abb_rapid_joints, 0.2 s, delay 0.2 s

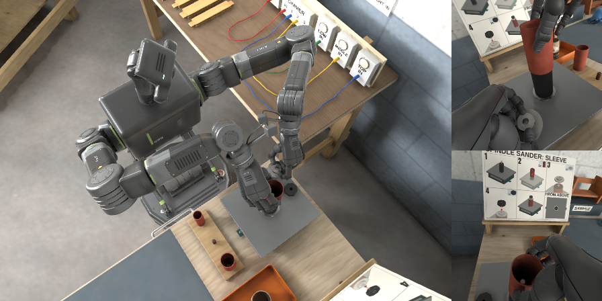R joints 136 2 -90 82 -98 84 -64, 523 127 223, 20 41 -89, 90 -43 0, 46, tips 15 16 124, 21 77 125, 4 78 126, -13 71 122, -28 73 109. L joints 133 73 -100 123 98 -60 52, 448 206 114, -5 -40 -91, -99 16 -1, 13, tips 18 -28 106, 17 -66 108, 7 -45 63, -10 -43 56, -22 -42 51. Torso joints 179. Base. Camera 717 -112 1099, -38 21 -90, 57 82 -5
T_ROB_R: MoveAbsJ [135.9,2.5,-89.9,82.2,-97.7,84.5,-63.6], vmax, fine, tool0;
T_ROB_R: g_MoveTo 46.3;
T_ROB_R: Set_thumb [14.9,16.2,124.4];
T_ROB_R: Set_index [21.3,77.3,125.4];
T_ROB_R: Set_middle [4.0,77.7,125.9];
T_ROB_R: Set_ring [-12.8,70.9,122.1];
T_ROB_R: Set_little [-27.6,72.7,109.2];
T_ROB_L: MoveAbsJ [132.5,72.7,-99.9,122.9,98.2,-60.3,52.4], vmax, fine, tool0;
T_ROB_L: g_MoveTo 12.7;
T_ROB_L: Set_thumb [17.6,-27.8,106.2];
T_ROB_L: Set_index [17.2,-66.3,108.1];
T_ROB_L: Set_middle [6.7,-44.8,63.0];
T_ROB_L: Set_ring [-10.2,-42.9,56.2];
T_ROB_L: Set_little [-22.0,-42.0,51.0];
Set_torso [179.2];
Set_base [0.0,0.0,0.0];

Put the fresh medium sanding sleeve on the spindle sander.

T_ROB_R: MoveAbsJ [134.5,2.9,-91.2,84.6,-99.1,83.3,-61.3], vmax, fine, tool0;
T_ROB_R: g_MoveTo 31.4;
T_ROB_R: Set_thumb [15.5,33.4,121.5];
T_ROB_R: Set_index [20.2,68.7,124.2];
T_ROB_R: Set_middle [3.7,68.0,123.5];
T_ROB_R: Set_ring [-12.8,70.5,122.1];
T_ROB_R: Set_little [-27.6,72.6,109.2];
T_ROB_L: MoveAbsJ [132.5,72.7,-100.0,122.9,98.2,-60.3,52.4], vmax, fine, tool0;
T_ROB_L: g_MoveTo 0.0;
T_ROB_L: Set_thumb [18.5,-38.5,102.3];
T_ROB_L: Set_index [18.8,-56.1,103.8];
T_ROB_L: Set_middle [6.7,-44.8,62.9];
T_ROB_L: Set_ring [-10.4,-43.2,56.1];
T_ROB_L: Set_little [-21.4,-41.2,51.3];
Set_base [0.1,-0.1,0.0];
